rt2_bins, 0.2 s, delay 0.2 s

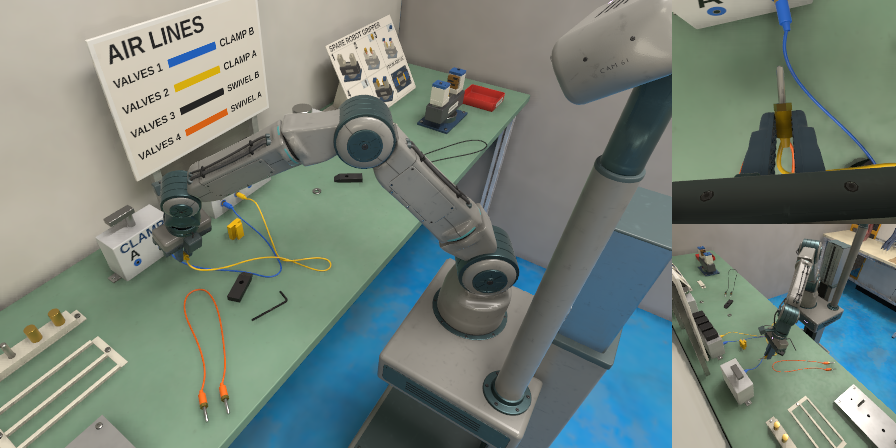R 628 308 102, 35 -6 -93, -14 -99 1, 13. Base. Camera -53 691 810, 43 -61 -66, -82 -57 0

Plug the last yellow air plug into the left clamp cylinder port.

0 142 137 112 128 128 133 254 128 128 128
